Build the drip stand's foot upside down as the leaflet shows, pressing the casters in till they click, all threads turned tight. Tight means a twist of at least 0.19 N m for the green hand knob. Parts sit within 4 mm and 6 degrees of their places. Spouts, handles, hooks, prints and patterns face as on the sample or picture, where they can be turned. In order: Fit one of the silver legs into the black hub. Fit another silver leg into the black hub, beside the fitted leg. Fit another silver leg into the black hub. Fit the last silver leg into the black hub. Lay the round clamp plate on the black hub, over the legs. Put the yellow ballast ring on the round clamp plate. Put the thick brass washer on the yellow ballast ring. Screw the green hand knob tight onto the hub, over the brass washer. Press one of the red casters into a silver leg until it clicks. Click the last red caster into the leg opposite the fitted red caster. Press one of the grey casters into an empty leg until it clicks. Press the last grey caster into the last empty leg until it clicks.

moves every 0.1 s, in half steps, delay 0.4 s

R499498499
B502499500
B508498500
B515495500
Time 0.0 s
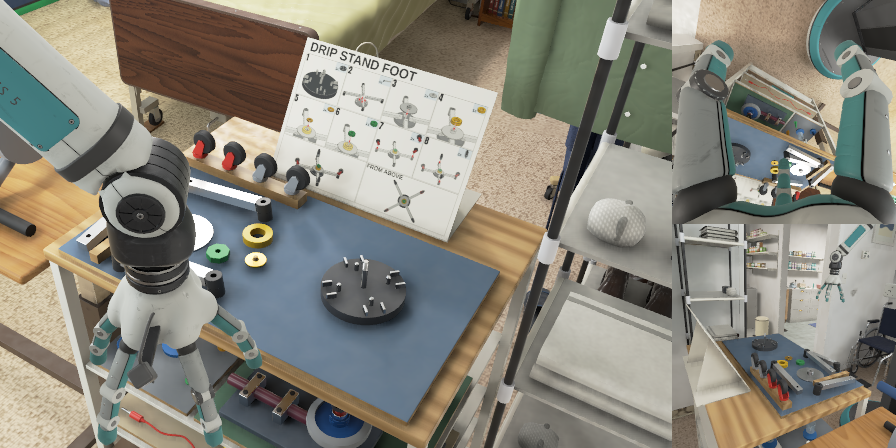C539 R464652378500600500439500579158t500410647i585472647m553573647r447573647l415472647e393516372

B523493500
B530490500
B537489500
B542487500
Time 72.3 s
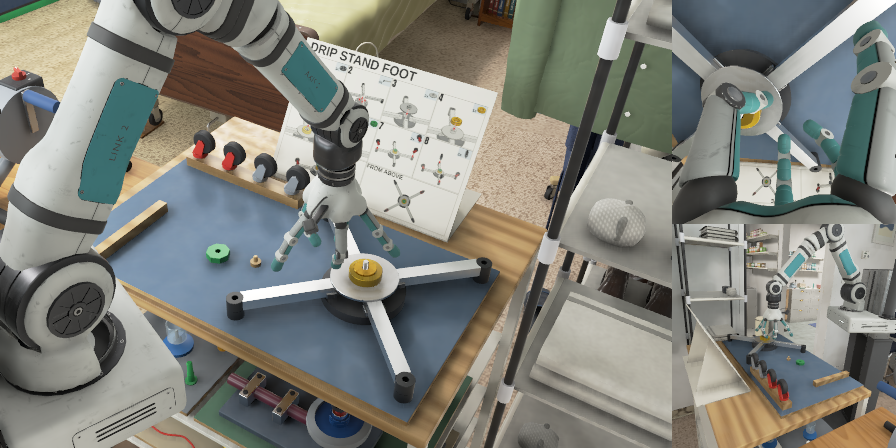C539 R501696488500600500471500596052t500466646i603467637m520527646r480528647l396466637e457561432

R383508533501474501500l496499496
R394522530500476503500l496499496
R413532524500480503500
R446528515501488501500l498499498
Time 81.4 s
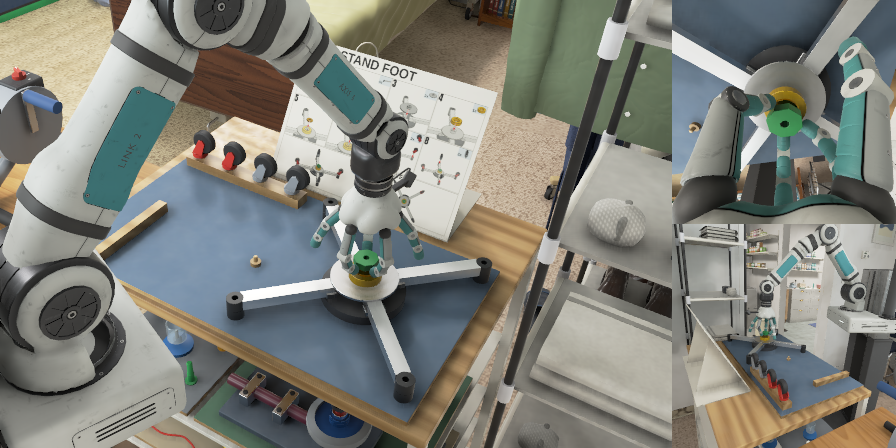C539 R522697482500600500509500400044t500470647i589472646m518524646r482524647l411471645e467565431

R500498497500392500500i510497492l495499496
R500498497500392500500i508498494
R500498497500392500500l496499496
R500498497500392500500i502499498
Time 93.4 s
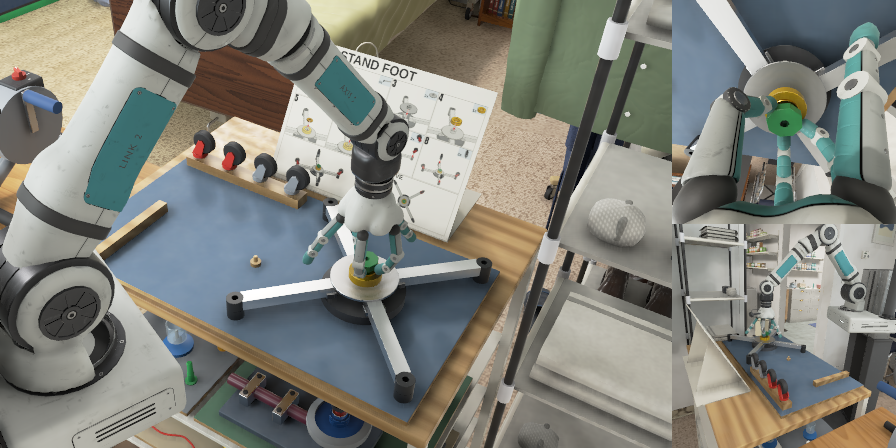C539 R522697482500600500506500400038t500473646i599468641m516522646r484522646l407470644e467565431

R500498497501440499500t500499500r499500500
R500498497501400499500t500499500i499500501m501500500r500500499
R500498497500392500500t500497500m503502500r498502500
R500498497500390500500t500494500i505498497m505504500r496506500l493498495
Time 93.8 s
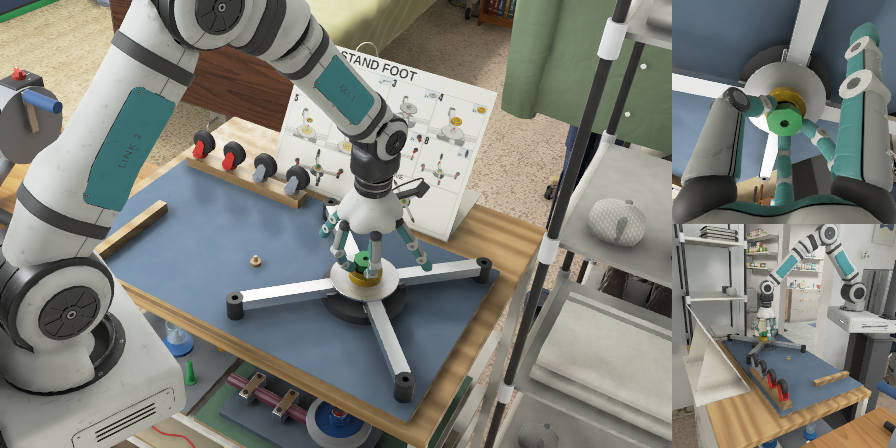C539 R523697482500600500449500414041t500472646i598468641m517524647r484523647l407470644e467565431

R500498497500390500500i507498494m504504500l487496491
R499498496500392500500t500496500i509497493m502503500l485495490
R497498497500392500500i506498495r499501500l488496491
R499498499500392500500i505498496l491497493
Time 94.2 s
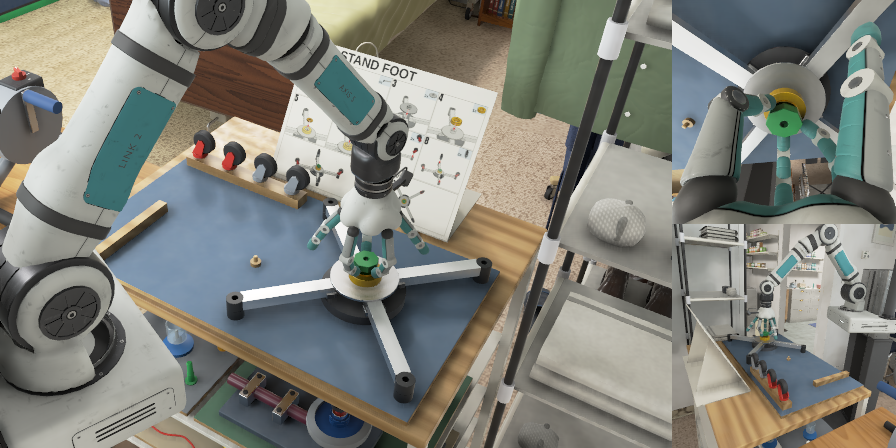C539 R523697482500600501527500404047t500469646i599467640m519526647r481525647l406470644e467565431

R500498497500392500500i507498493
R500498497501392499500l496499497
R500498497501392499500
R500498497500394500500i502499498
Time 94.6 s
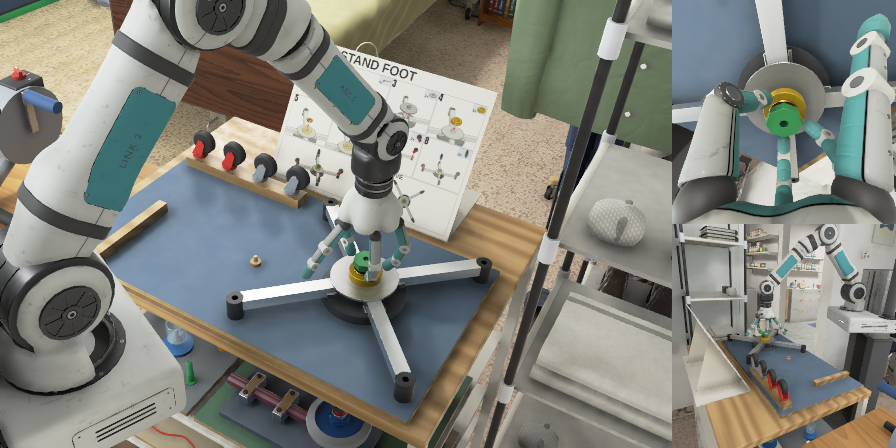C539 R522697482500600500583500444055t500465646i606465636m521529647r479529647l392465634e467565431

R500498497499394499500i505499496l499499499
R500498497500392500500
R499498499500392500500i504499496
R500498497500392500500i503499497l499500499
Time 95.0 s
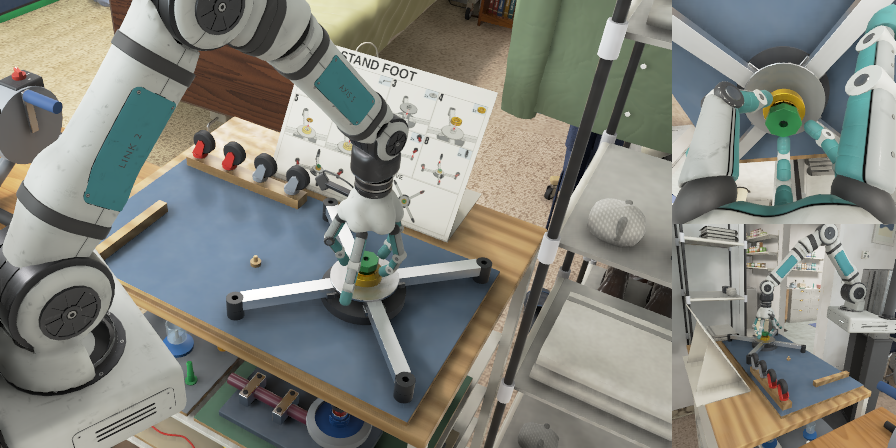C539 R523697482500600501596500530055t500465646i608465633m521529647r479529647l388464631e467565431

R500498497500392500500i503499497
R500498497501392499500i503499497
R500500497501392499500i503499497
R499498496499392499500
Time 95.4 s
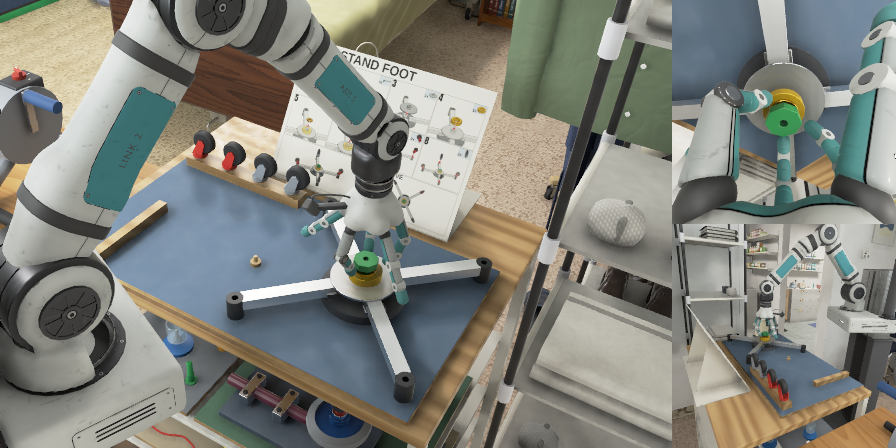C539 R523697482500600500554500584055t500465646i610464632m521529647r479529647l387463629e467565431

R500498497499392499500
R499498499500392500500
R499498499500392500500
R500498497500392500500
